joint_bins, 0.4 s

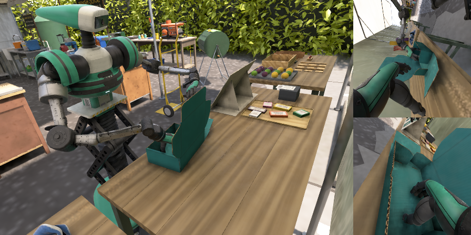R joints 37 30 -50 93 57 -58 -23, 477 -38 17, 1 0 -100, 46 89 1, 61, tips 15 8 124, 21 85 126, 4 85 125, -13 86 122, -27 88 109. L joints -7 61 6 100 122 -61 -122, 449 311 131, 61 -29 -73, 17 96 -25, 96, tips 15 16 122, 21 -110 122, 4 -110 124, -12 -110 120, -28 -104 102. Torso joints 287. Base. Camera 944 -679 618, -49 74 -46, 86 51 -9

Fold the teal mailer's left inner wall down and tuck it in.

128 128 128 127 128 129 127 164 127 131 128 128 127 128 129 125 127 128 128 128 128 128 128 129 138 125 147 117 146 151 255 128 128 128 128 129 129 128 128 128 128 128 128 128 128 128 129 128 128 128
